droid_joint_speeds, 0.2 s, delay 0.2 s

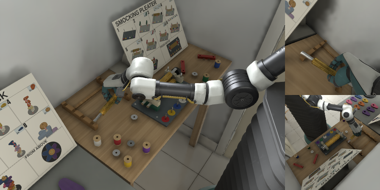R joints 28 -3 63 -22 -55 30, 610 -251 67, 4 -3 -100, 92 -39 5, 18, tips 15 31 124, 23 63 125, 6 63 125, -10 42 57, -22 42 52. Torso joints 408. Base. Camera 447 419 789, 5 -70 -71, -99 -11 3

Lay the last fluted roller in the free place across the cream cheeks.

[0.01, 0.24, 0.31, 0.75, -0.51, -1.03, 0.97, 0.000, 0.000, 0.000, 0.000, 0.000, 0.000, 0.000, 0.000, 0.000, 0.000, 0.000, 0.000, 0.000, 0.000, 0.000, 0.000, 0.000, 0.000, 0.00]
